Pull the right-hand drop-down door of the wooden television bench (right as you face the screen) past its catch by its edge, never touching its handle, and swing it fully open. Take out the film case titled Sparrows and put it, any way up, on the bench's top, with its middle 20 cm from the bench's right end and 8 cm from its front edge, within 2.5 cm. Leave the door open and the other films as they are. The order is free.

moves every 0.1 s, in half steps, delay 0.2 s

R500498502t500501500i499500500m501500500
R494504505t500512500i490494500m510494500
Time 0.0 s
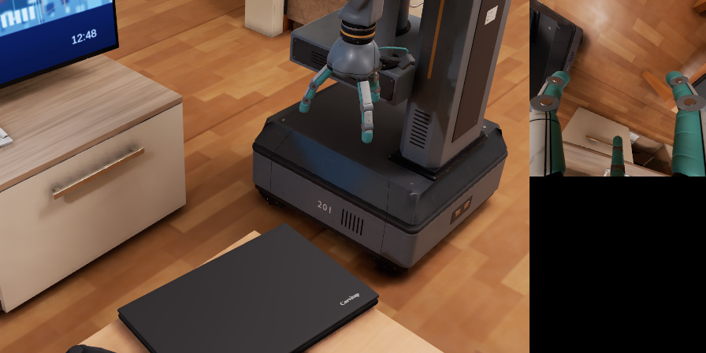C536 R543682551500600500434500425142t500418647i571541647m429541647e558589623

R487514509498498504500
R473532517499496506500t500511499i491495499m509495499
R458552524497492510500t500507499i491495499m509495499
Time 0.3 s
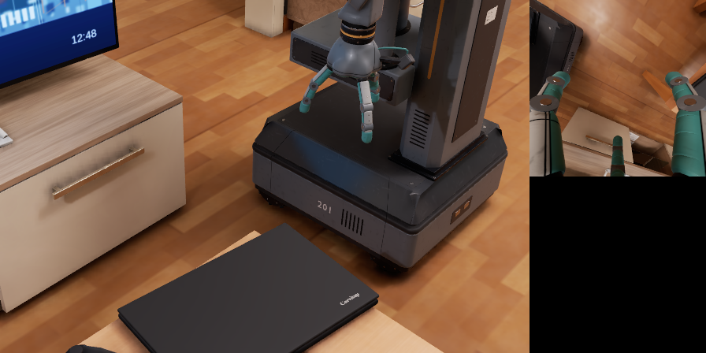C536 R542682552500600500434500425129t500428647i563536647m437536647e558589623

R439572536495490513500t500506500i490495500m510495500
R424586547494488517500t500505500i490494500m510494500
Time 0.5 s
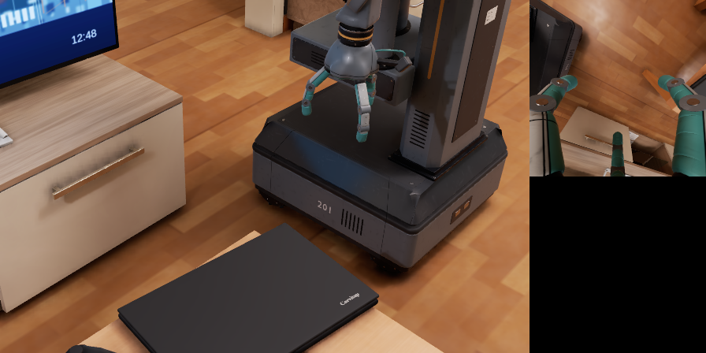C536 R540685553498600500435498424122t500431647i560534647m440534647e557590623

R413590560490486517500t500506500i489494500m511494500
R410588571488486517500t500507500i490494500m510494500
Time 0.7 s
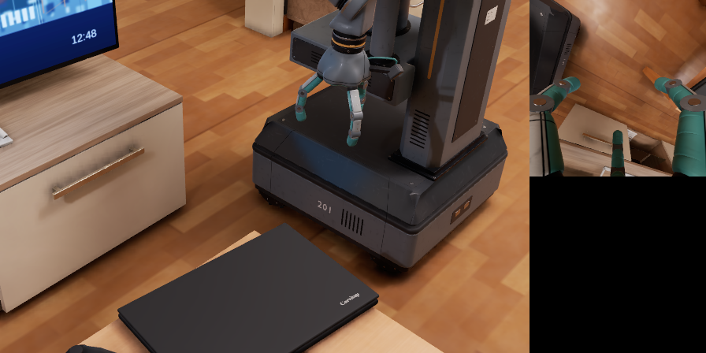C536 R533693556493600498438494422107t500436647i552530647m448530647e555590623

R411580583487486515500t500508500i490494500m510494500
R414572592485486513500t500508500i490494500m510494500
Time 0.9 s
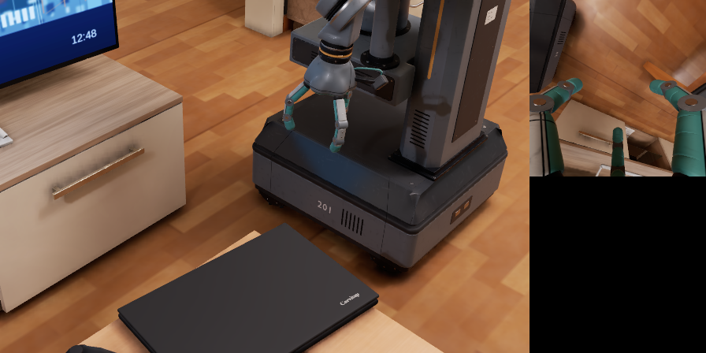C536 R528698560490599495441490420098t500439646i547528647m453528647e552590624

R417558598485488511500t500508500i490494500m510494500
R421546604481492510500t500509500i490494500m510494500
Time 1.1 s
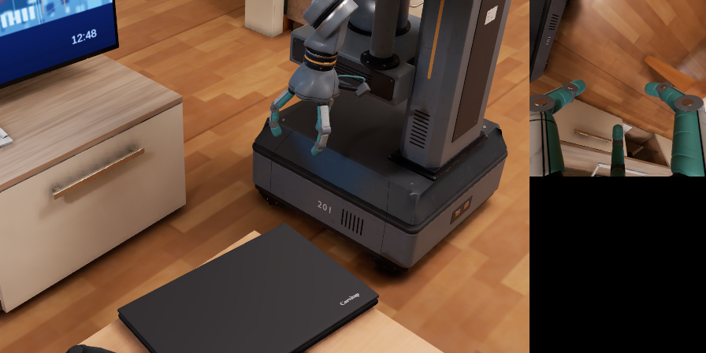C536 R520705566486599492444485418086t500444647i542524647m458524647e548589626

R421536604479496508500t500510500i490494500m510494500
R423530606476498506500t500512500i490494500m510494500
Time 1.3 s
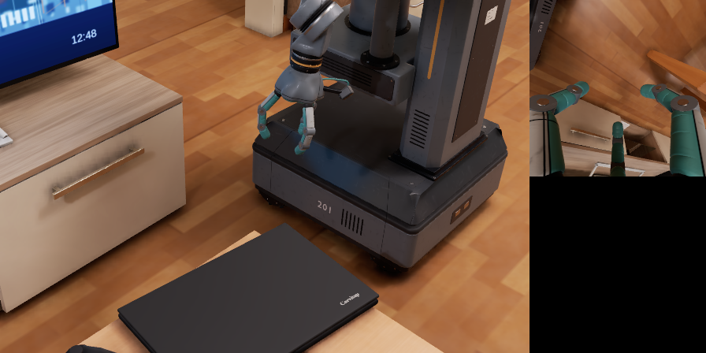C536 R513710573484598487448480417074t500448647i536521647m464521647e544588629

R423528606476500506500t500512500i496497500m504497500
R426526609474502506500t500512500i496498500m504498500
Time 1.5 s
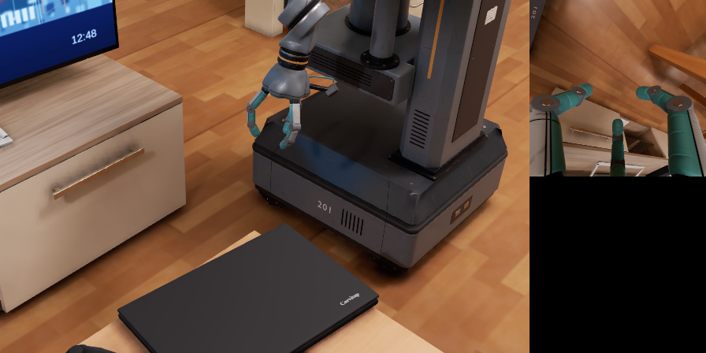C536 R507713581482596481449474418061t500455647i530517647m470517647e539587633

R428524613474506504500t500502500
R433524617472510503500t500505498i489494496m511494496
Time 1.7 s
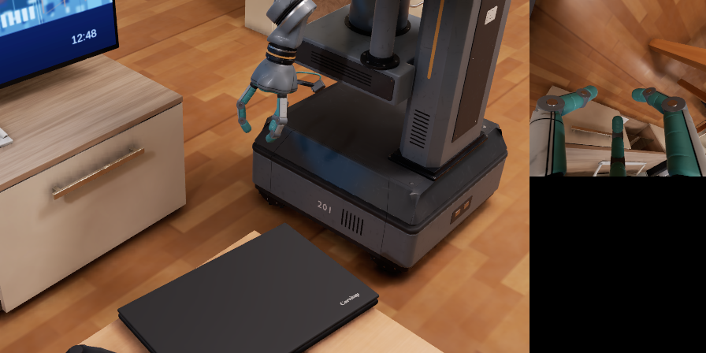C536 R501716590480595474450468420050t500462647i527515647m473515647e533587637

R439526620472514501500t500505500i499500500m501500500
R445528626470516499500t500508498i492496497m508495497
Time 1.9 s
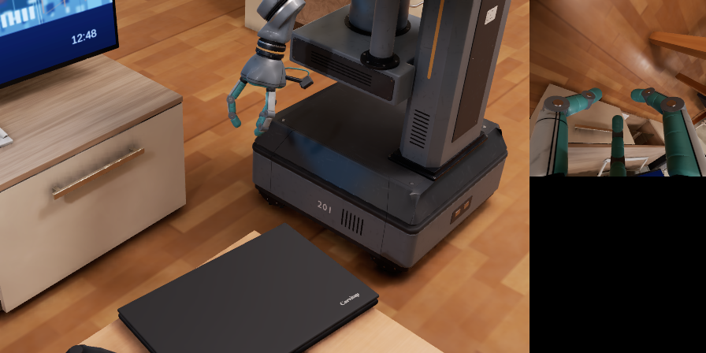C536 R495718598479592468449462423046t500465647i525515647m475515647e526587642

R452532629470520499500t500514496i486492494m514492494
R456532631468522499500t500501500i500499500m500499500
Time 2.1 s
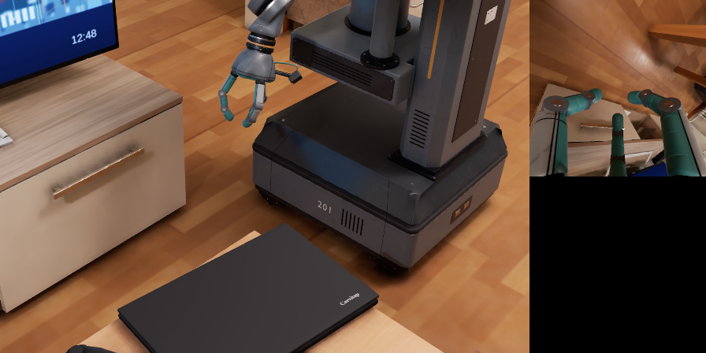C536 R489721610477589460445455430037t500470646i521513645m479513645e519589648

R458534630466526499500t500497502i508504503m492505503
R458536630464528499500
